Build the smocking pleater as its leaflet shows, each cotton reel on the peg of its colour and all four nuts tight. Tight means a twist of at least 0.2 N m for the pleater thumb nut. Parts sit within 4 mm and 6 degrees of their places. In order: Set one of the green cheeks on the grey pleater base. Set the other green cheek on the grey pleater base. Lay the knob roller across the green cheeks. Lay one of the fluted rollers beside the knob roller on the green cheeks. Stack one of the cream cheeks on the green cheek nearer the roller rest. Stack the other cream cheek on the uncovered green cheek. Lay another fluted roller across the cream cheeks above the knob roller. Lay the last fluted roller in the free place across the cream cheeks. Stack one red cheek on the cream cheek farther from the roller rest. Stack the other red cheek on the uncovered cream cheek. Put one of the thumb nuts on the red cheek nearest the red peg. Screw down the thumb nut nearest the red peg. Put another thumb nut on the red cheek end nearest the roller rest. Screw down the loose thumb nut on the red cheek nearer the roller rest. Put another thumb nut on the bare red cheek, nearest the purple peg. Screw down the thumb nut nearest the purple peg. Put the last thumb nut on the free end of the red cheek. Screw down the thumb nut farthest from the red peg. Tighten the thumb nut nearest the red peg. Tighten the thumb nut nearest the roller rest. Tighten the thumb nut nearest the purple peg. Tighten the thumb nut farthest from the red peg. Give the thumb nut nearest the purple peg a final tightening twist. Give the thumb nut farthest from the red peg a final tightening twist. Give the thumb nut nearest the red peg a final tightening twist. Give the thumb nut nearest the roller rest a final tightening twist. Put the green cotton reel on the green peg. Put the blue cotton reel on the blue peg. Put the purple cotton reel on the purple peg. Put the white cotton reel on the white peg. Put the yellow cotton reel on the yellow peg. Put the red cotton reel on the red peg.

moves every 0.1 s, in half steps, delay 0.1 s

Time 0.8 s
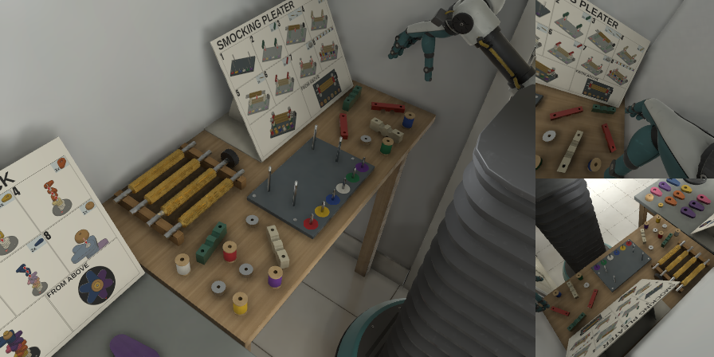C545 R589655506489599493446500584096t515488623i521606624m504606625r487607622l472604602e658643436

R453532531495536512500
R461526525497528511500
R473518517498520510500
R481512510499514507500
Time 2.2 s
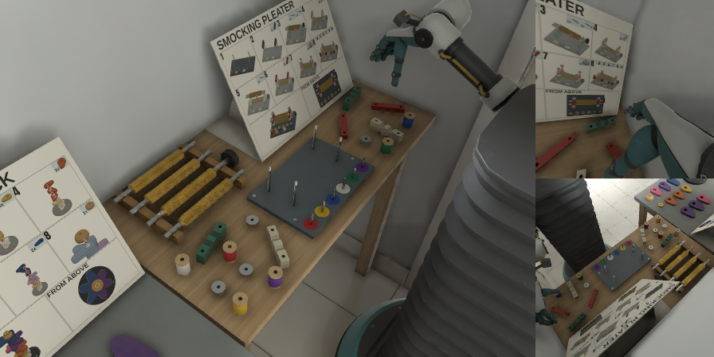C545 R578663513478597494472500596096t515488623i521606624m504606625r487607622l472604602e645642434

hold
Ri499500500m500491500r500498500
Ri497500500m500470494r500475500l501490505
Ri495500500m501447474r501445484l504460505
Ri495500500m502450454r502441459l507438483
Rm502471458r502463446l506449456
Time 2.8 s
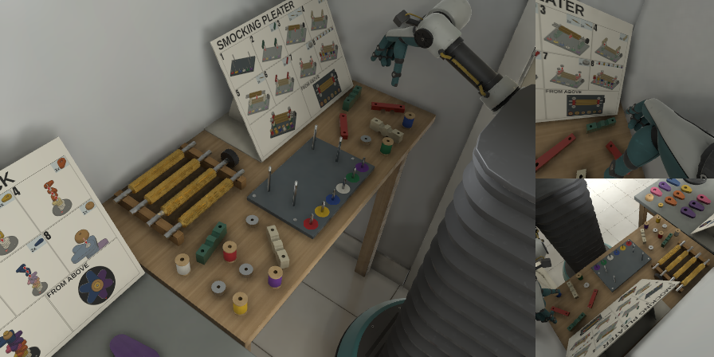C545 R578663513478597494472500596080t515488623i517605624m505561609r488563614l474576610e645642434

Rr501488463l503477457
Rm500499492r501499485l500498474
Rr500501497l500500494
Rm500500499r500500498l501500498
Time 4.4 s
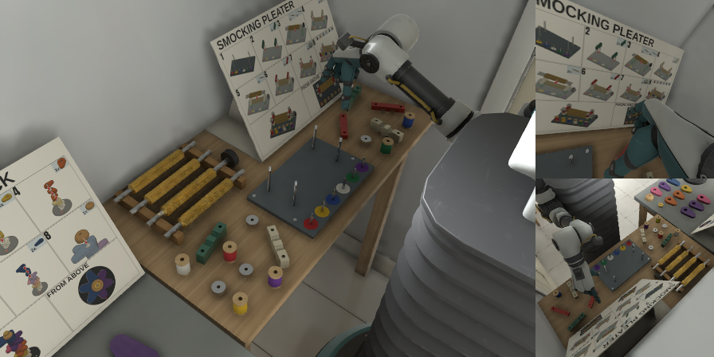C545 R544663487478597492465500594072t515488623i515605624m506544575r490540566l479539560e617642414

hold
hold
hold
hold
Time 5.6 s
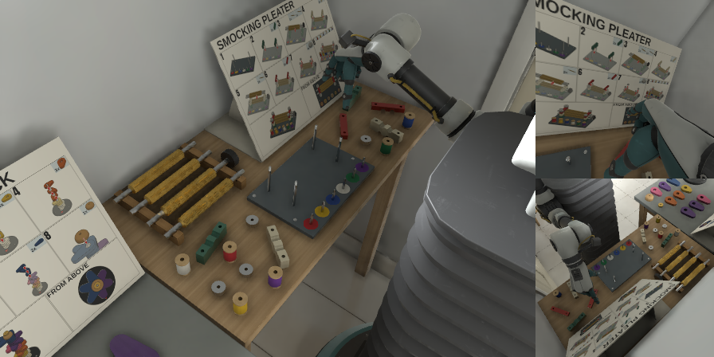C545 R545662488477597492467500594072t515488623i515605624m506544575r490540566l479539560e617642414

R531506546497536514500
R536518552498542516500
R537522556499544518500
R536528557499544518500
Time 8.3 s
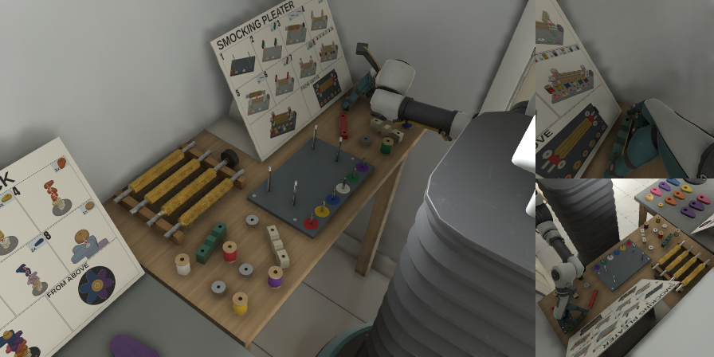C545 R563689521451583527549500587072t515488623i515605624m506544575r490540566l479539560e627641425

Rt500505502i500490502
Rt500512502
Rt500511501i500491501
Rt500503500i500501500
Rt500505502i500491502m500500499r500500499l500500499
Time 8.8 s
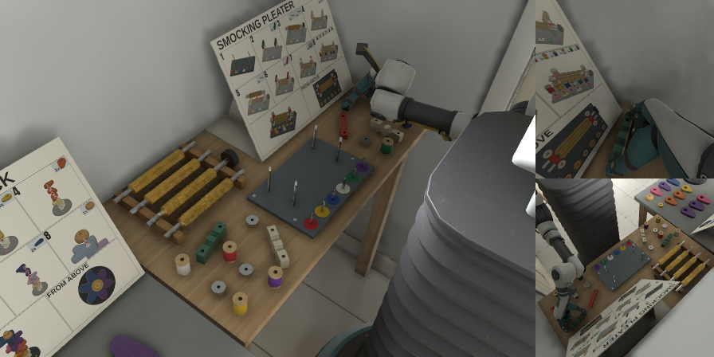C545 R563689521451583527549500587060t515495624i515598625m506544575r490540566l479539560e627641425

Rt501513503i501482503m500500497r500500497l500500497
Rt501520503i501476502l501500497
Rt500522502i501479501m500500497r500500497
Rm500500497r500500497l501501497
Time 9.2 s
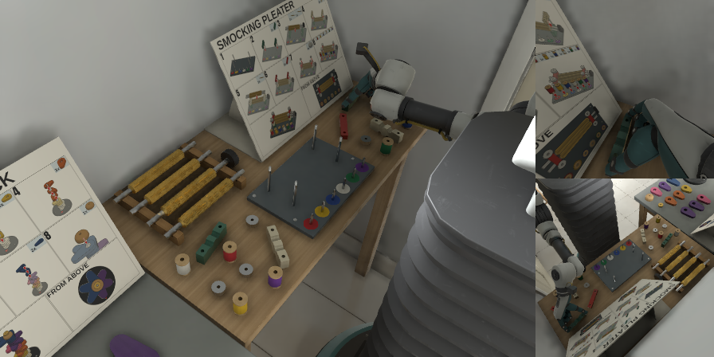C545 R563689521451583527549500587060t516495625i515595626m506544572r490540563l479539558e627641425

Rm500500497
Rm500500497r500500497l500500498
Rm500500497r500501497l500500498
R500488496500498500500
R498474490500494500500m500500497r500501498l500501498
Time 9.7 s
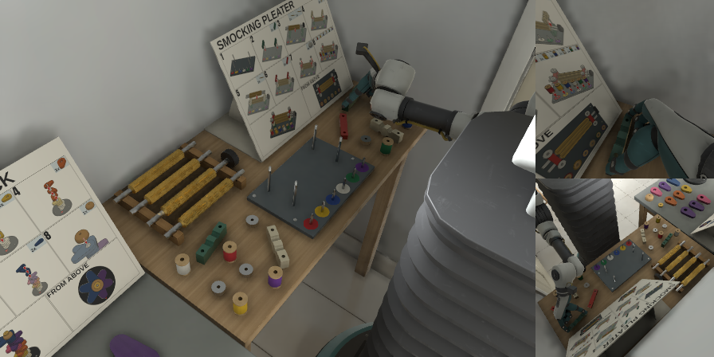C545 R563689521451583527549500587059t515496625i515595626m506544567r490540559l479539554e627641425

R491458475502484499500
R483452457500468500500m500500497r500501498l500501498
R477454442500458500500
R475458437500452500500
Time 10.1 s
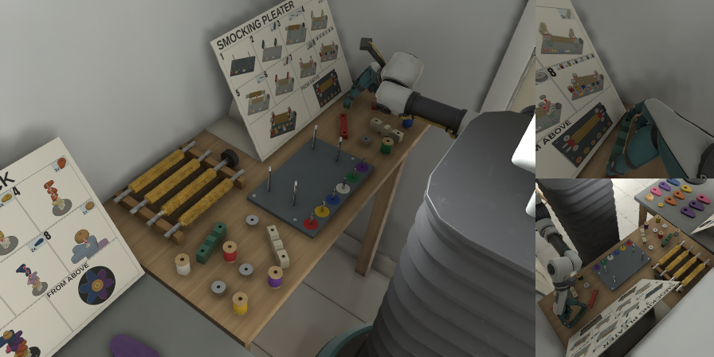C545 R561682515448583520536500593059t515496625i515595626m506544564r490541557l478541552e631641423

R474464435501450502500t501520502m500501499r499502499l500501499
R474466435501450502500
R474468435500450500500
R472470436500450500500
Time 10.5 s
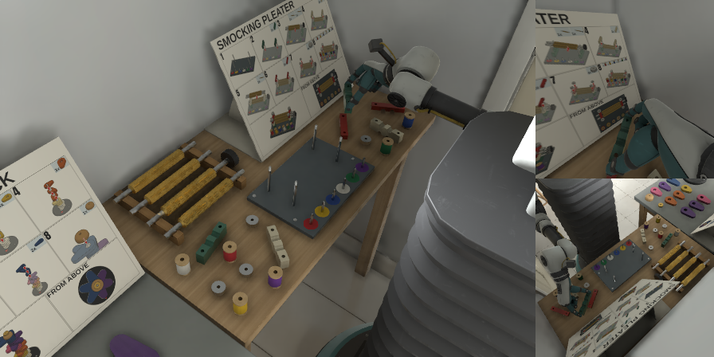C545 R556675501444583502503500600060t515496625i515595626m506545563r490543556l478542551e639642419

R471472434500450500500
R471472434500450500500
R471472434500450500500
R471474434500450500500
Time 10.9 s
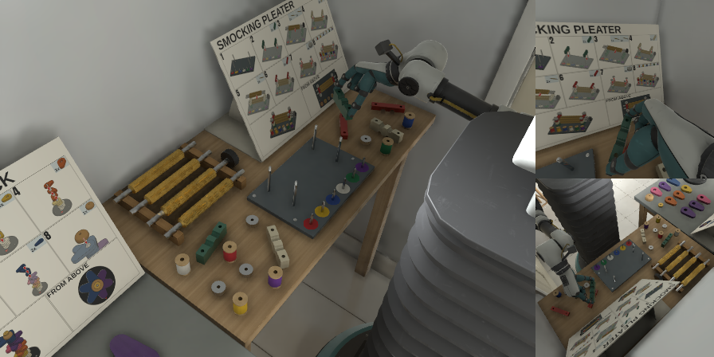C545 R551670488447583483470500595060t515496625i515595626m506545563r489543556l478542551e642641418

R471476434498450501500
R469476435498450501500t502521502
R470478437500450500500
R471480438500452500500
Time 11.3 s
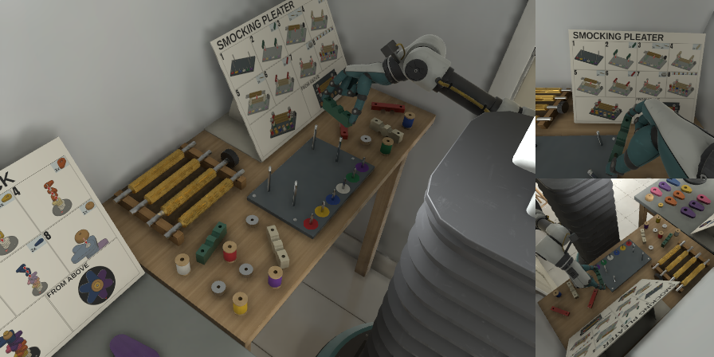C545 R545666474455583466440499580060t515496625i515595626m506545563r489543556l478542551e643641419

R475486448499460498500
R481492460500470500500
R486500473500480500500
R493504483498488501500
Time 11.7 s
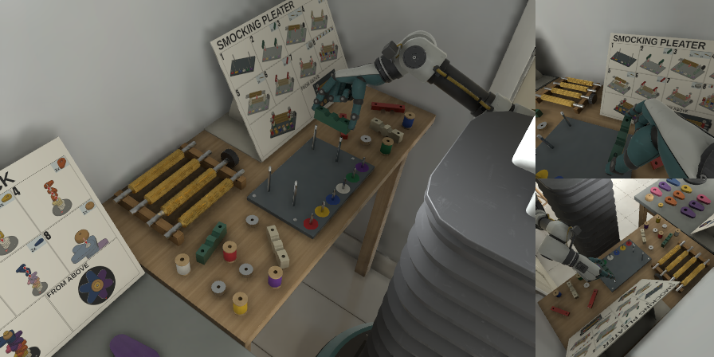C545 R541664464465583457421499562059t516496625i515595626m506545563r489543556l478542551e638641420

R497504493
hold
hold
hold
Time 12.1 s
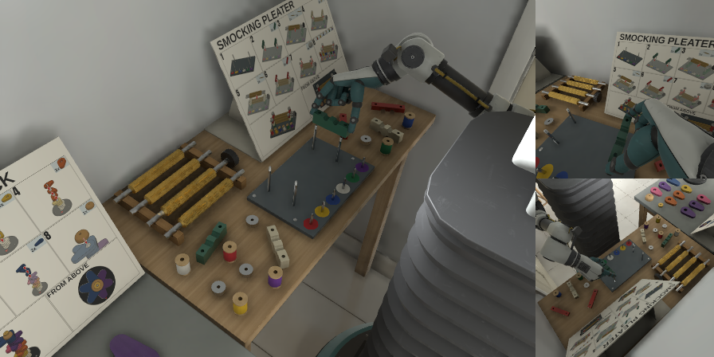C545 R541665463467583455419500559059t516496625i515595626m506545563r489543556l478542551e637641420

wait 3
R497498497
R494500496502500499500
R494500496504502498500
R494500496
R496502495
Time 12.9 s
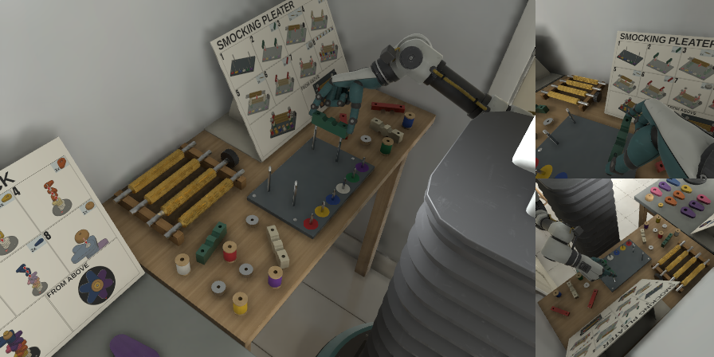C545 R540665463467583456420499559059t516496625i515595626m506545563r489543556l478542551e636642419

R497506497502500499500
R499508498
R499508498
R499508498
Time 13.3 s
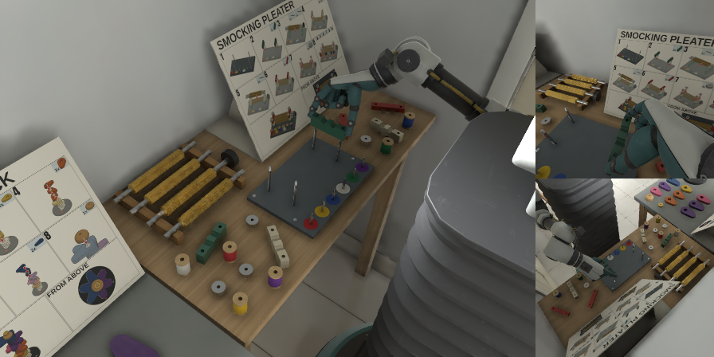C545 R540667463467584457420499560059t516496625i515595626m506545563r489543556l478542551e635642417

R499508498
R499508498
R499506498
R499506498
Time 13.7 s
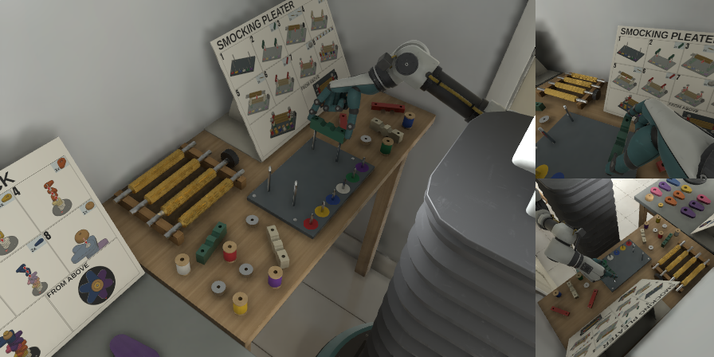C545 R540669463467584457420499560059t516496625i515595626m506545563r489543556l478542551e635642417

R499508498
R499506498
hold
hold
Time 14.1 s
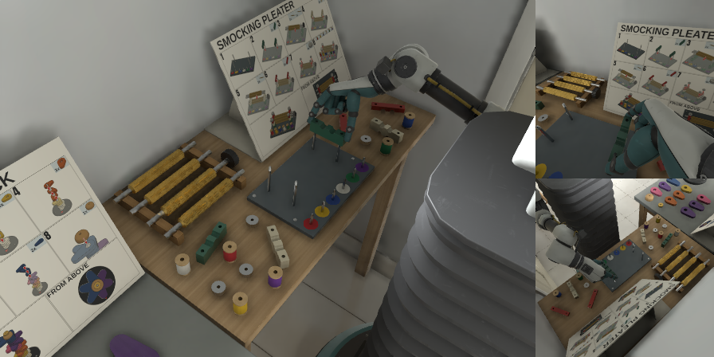C545 R540671463467584457420499560060t516496625i515595626m506545563r489543556l478542551e635642417

hold
R499516498
R499536498
R499554498
R499560498
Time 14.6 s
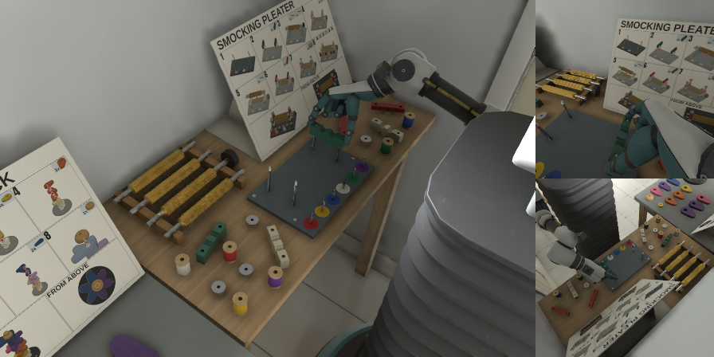C545 R540675463467584457420499560060t516496625i515595626m506545563r489543556l478542551e635642416

R499550498
R499536498
R497516499
R499504498
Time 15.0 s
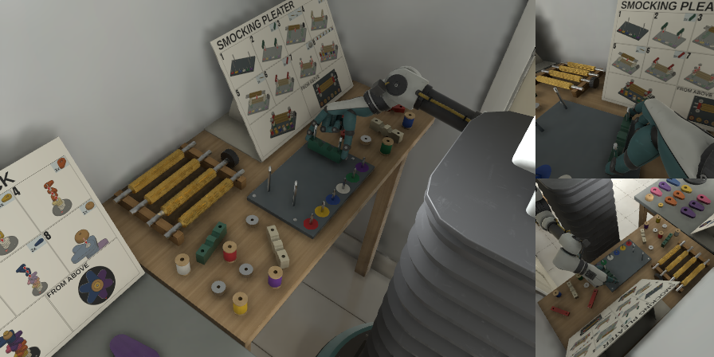C545 R540685463467584457420499560060t516496625i515595626m506545563r489543556l478542551e634643415

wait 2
Rt500521502
Rt499510501i500490501
Rt501500500i500500501
Rt500498500i500502500
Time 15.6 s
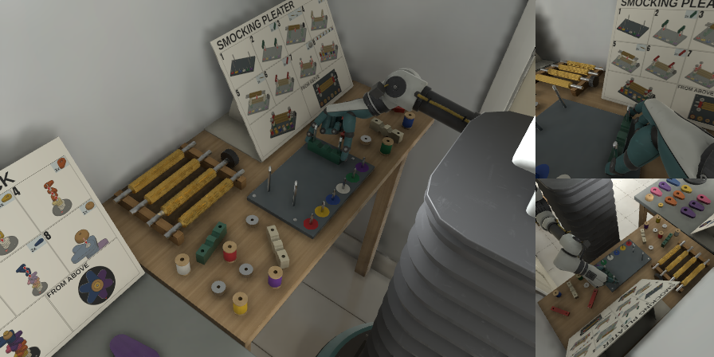C545 R540686463467584457420499560060t516495625i515596626m506545563r489543556l478542551e634643415

Rt500496500i500503500
Rt500497499i500503499
hold
Ri500502499m500500501
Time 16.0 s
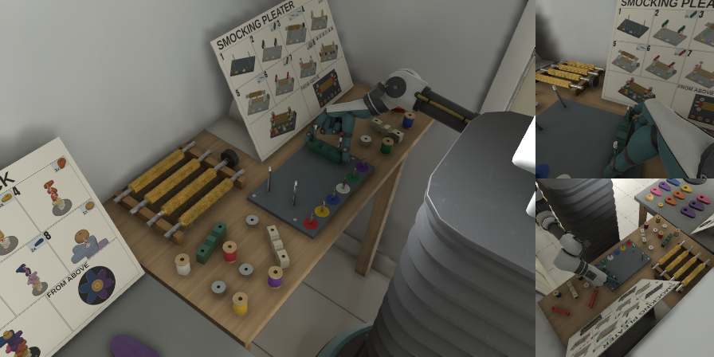C545 R540686463467584457420499560067t516490624i515600625m506545563r489543556l478542551e634643415

Ri500503499m500499505r500499502l500499501
Rt499499500m500499506r500498506l501498505
Rm500500506r500498504l501499504
Ri500501500m500500506r500499507l501499506
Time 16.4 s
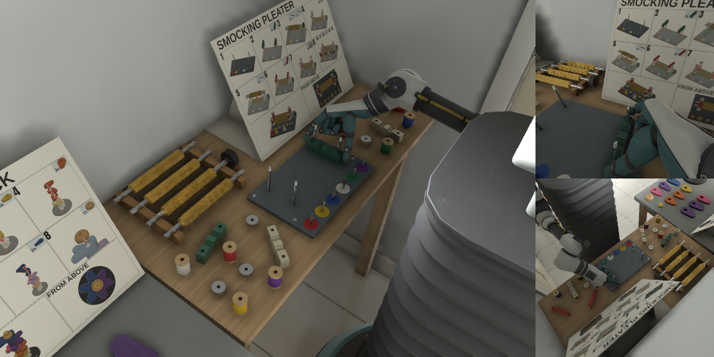C545 R540686463467584457420499560068t515490624i515603624m506544568r490541559l478540554e634643415

Rm500499505
Rm500499504r500499505l501499504
Rr500500502l500500502
Rr500500501
hold
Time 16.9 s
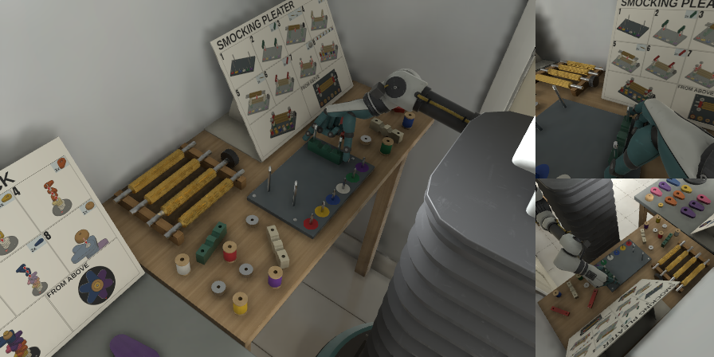C545 R540686463467584457420499560069t515490624i515604624m506543574r490540566l478539559e634643415

hold
R499482498l501500500
R499464498
R499448498
R499440498
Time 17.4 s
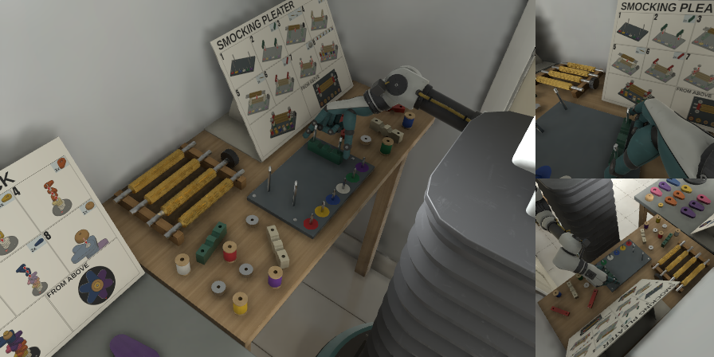C545 R540683463467584457420499560069t515490624i515604624m506543574r490541566l479539559e634643415

R497438499500498500500
R496440500500494500500t500501500i500499500
R494448501502484499500
R490458502503476497500
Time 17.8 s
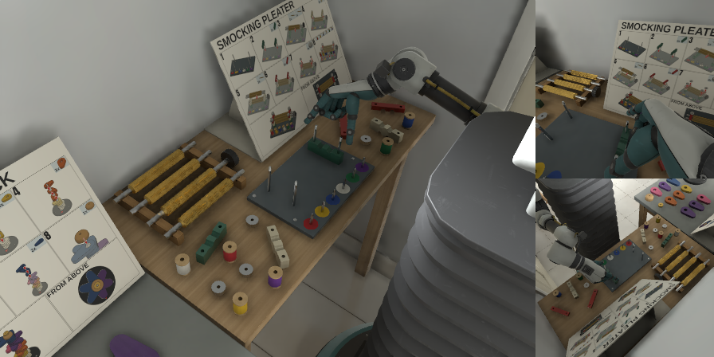C545 R540672463467584456419499559068t515490624i515603624m506543574r490541566l479539559e635642417

R490468502503474497500
R490474502503478497500
R494482501504484498500
R496486500502488499500
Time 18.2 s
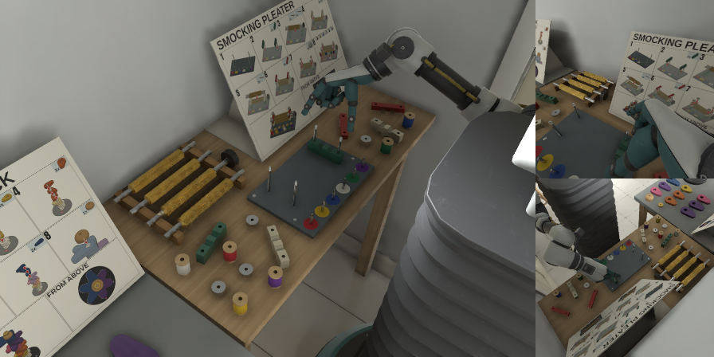C545 R538665463476585454411500545067t515491624i515603624m506543574r490541566l479539559e631641424

hold
hold
hold
hold
B500500502
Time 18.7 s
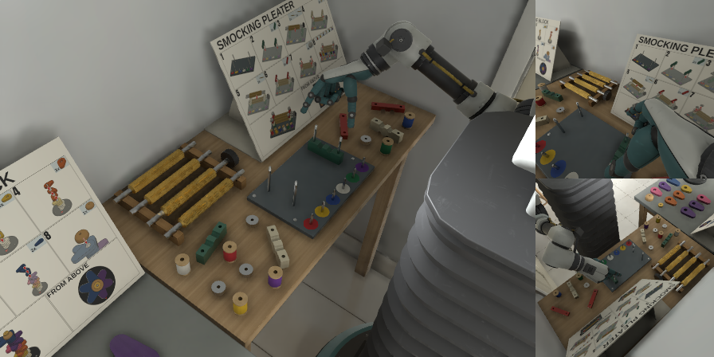C545 R538664464479586453409500540067t515491624i515603624m506543574r490541566l479539559e630640426

B500501510
B501502523
B501503536
B501503548
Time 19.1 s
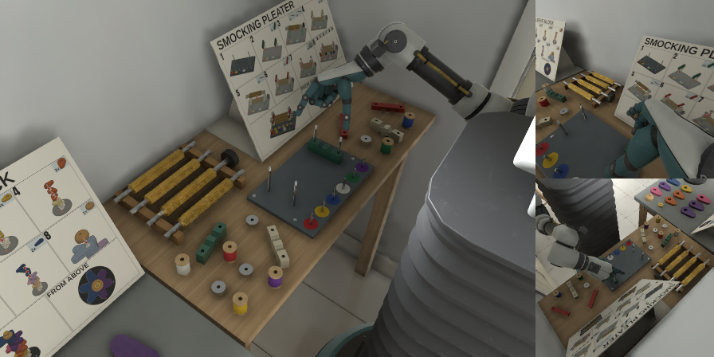C545 R533663460481586452407499536067t515491624i515603624m506543574r490541566l479539559e628640427

B501504557
B502505565
B502505572
B502505576
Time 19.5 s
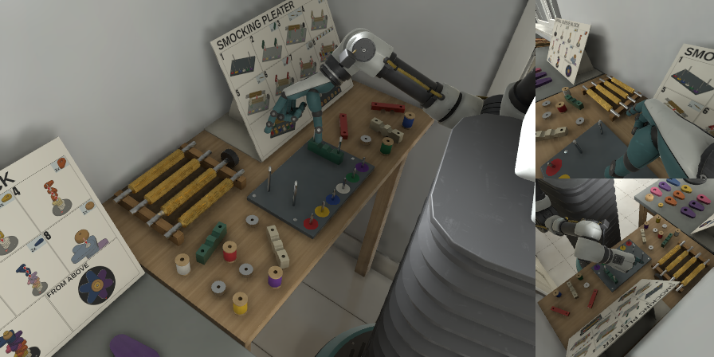C545 R516664445490586450402500519067t515491624i515603624m506543574r490541566l479539559e616640428

B502506578
B502506577
B501505573
B501505568
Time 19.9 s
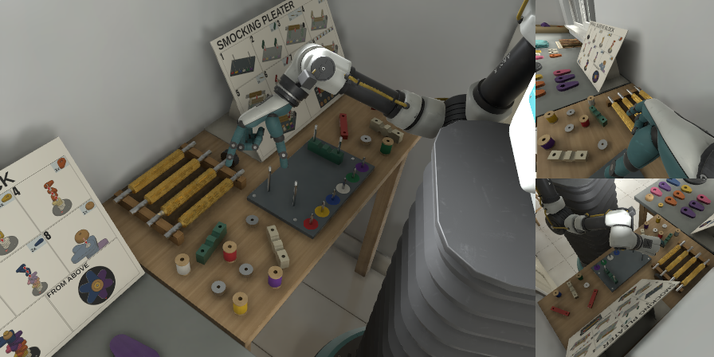C545 R497664421502586449400500496067t515491624i515603624m506543574r490541566l479539559e598640428

B501504560
B502504552
B501503541
B501502530
